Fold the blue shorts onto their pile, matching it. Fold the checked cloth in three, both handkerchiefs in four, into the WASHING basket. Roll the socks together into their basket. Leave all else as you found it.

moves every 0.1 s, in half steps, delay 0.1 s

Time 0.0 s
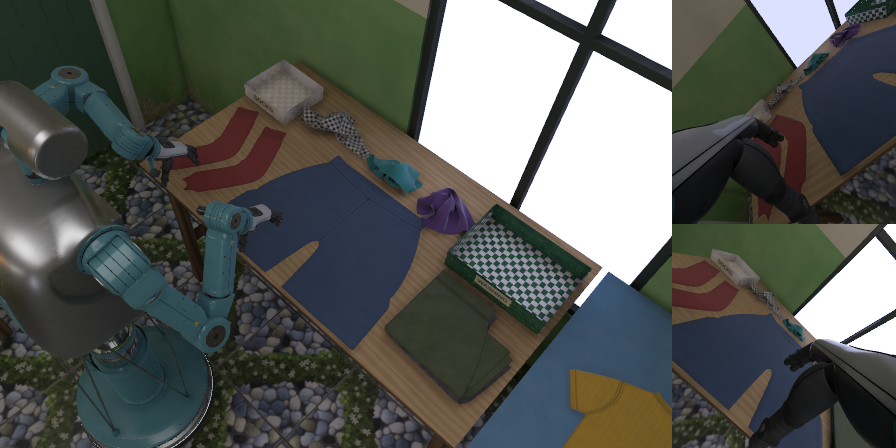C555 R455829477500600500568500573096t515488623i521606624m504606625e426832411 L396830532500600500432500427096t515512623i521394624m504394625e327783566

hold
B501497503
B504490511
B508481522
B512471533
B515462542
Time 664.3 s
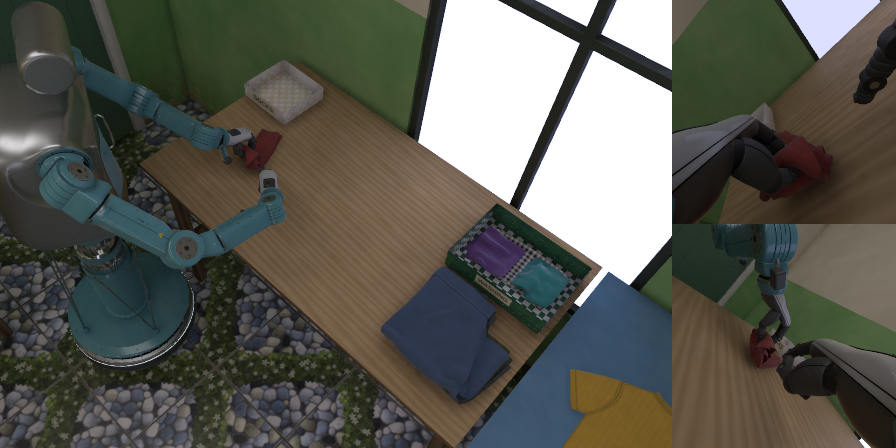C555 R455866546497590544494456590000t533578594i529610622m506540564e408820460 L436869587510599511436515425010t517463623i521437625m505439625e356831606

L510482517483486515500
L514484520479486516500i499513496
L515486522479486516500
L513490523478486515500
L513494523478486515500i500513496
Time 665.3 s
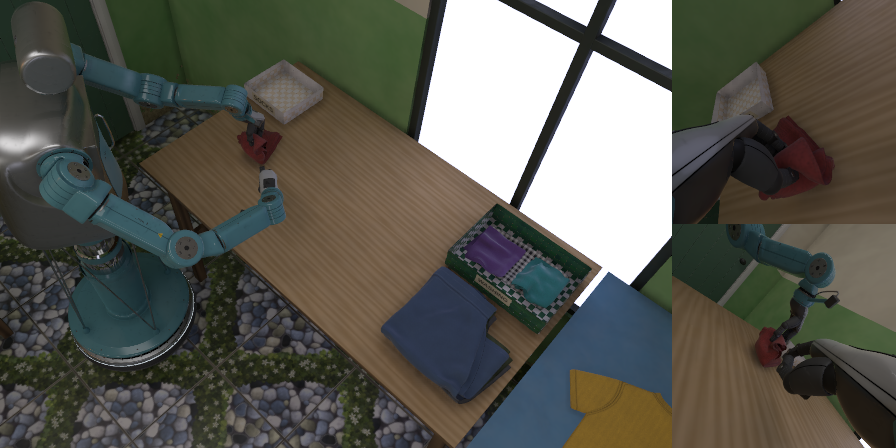C555 R455866546497590544494456590000t533578594i529610622m506540564e408820460 L442866596487595472458469415010t516464624i521439625m505439624e367821605

L508512516485492507500t502481493i499513496m500507498
L505508511491494504500
hold
L500500500i499514495
Lm500507497
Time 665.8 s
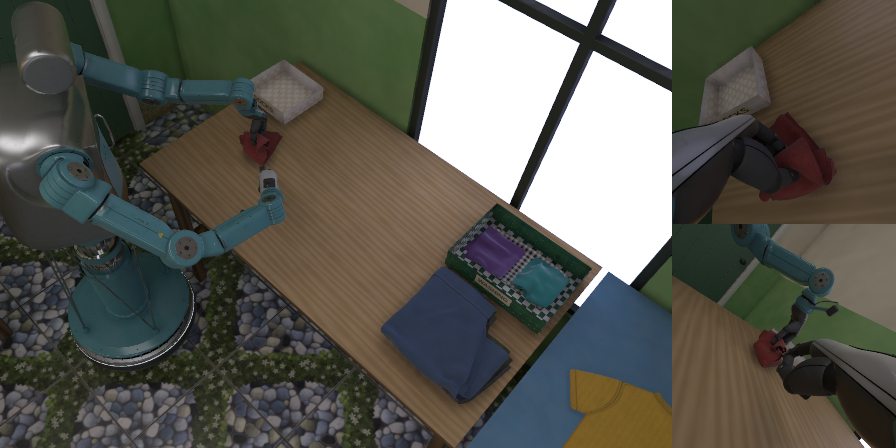C555 R455866546497590544494456590000t533578594i529610622m506540564e408820460 L443867598485592464463461415010t516464624i521439625m505440625e368818605

Lt502480492
hold
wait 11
L503504501496498502500
L504508505493496503500
L505512506491494504500
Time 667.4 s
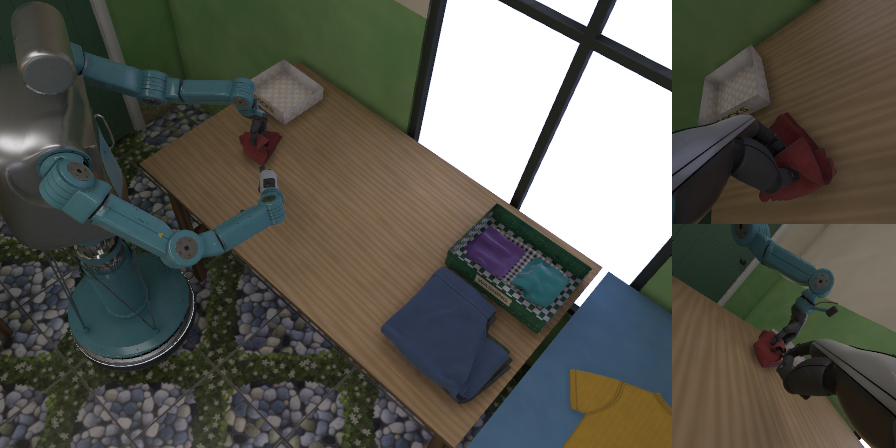C555 R455866546497590544494456590000t533578594i529610622m506540564e408820460 L443868598484591462465459416010t515464624i520439625m504440625e369818605

L506516508491494504500
L505518506490494502500
L504518505490494502500
L502518504493496503500
L502516504495498503500
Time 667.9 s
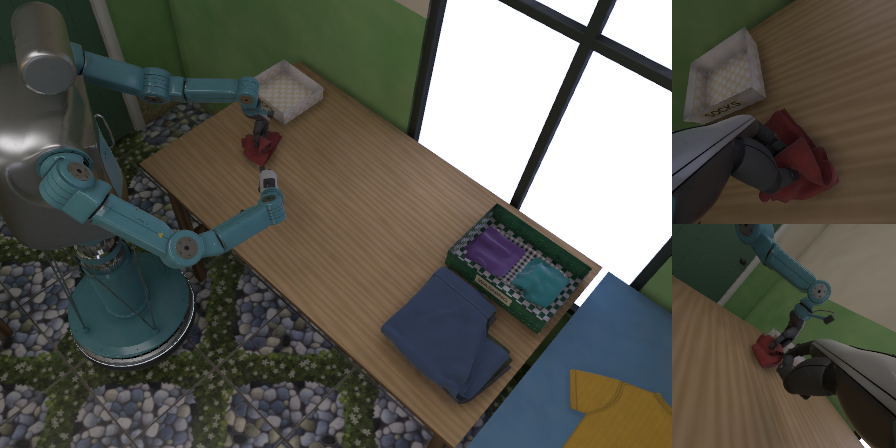C555 R455866546497590544494456590000t533578594i529610622m506540564e408820460 L444873599483587454470451418010t515464624i520439625m504440625e371815604

L501514502496498502500
L500510500
L500506500498500501500
hold
hold
